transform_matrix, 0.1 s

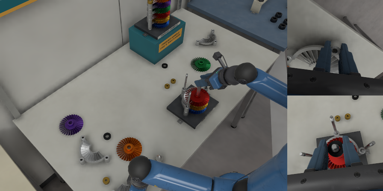R 492 -107 197, 71 0 -71, 0 -100 0, 32. L 396 373 35, 0 0 -100, -39 92 0, 20. Base. Camera 177 583 1004, 43 -45 -78, -73 -68 -1
right matrix: 0.709 -0.001 0.705 0.492 -0.002 -1.000 0.000 -0.107 0.705 -0.001 -0.709 0.197; gripper: 0.032
left matrix: -0.921 -0.391 0.003 0.396 -0.391 0.921 0.002 0.373 -0.003 0.000 -1.000 0.035; gripper: 0.020
base: 0.000 0.000 0.000

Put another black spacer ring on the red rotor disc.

right matrix: 0.709 -0.001 0.706 0.492 -0.002 -1.000 0.000 -0.107 0.706 -0.001 -0.709 0.182; gripper: 0.000
left matrix: -0.917 -0.399 0.003 0.396 -0.399 0.917 0.002 0.373 -0.003 0.000 -1.000 0.062; gripper: 0.000
